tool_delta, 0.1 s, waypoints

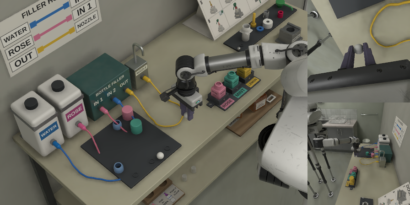R 29 1346 1244, 0 100 0, -64 0 77, 23. Base. Camera 1426, -5 72 70, 100 7 0

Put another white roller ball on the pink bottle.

R409515480500500501494 B500500500
